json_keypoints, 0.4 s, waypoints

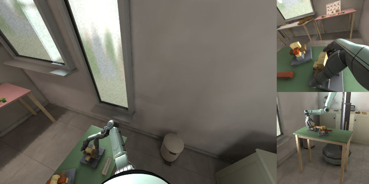R 426 339 850, -69 27 -68, 41 91 -5, 115, tips 20 -13 147, 27 125 149, 5 126 150, -16 126 145. Base. Head -4 40. Camera 115 -5 1683, 76 -5 -64, -6 -100 0
{"arm": {"points": [508.7, 306.9, 931.5, 398.7, 277.4, 854.1, 454.0, 400.6, 846.7], "thumb": [19.7, -13.1, 147.4], "index": [27.3, 125.1, 149.1], "middle": [5.2, 125.7, 149.6], "ring": [-16.4, 126.0, 145.1]}, "base": [0.0, 0.0, 0.000], "head": [-0.063, 0.699]}

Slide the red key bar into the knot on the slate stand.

{"arm": {"points": [505.3, 309.1, 979.7, 399.2, 279.2, 897.2, 453.7, 402.8, 893.0], "thumb": [19.8, -13.3, 147.9], "index": [27.3, 125.2, 149.5], "middle": [4.8, 126.1, 149.9], "ring": [-16.7, 126.4, 145.4]}, "head": [-0.063, 0.702]}
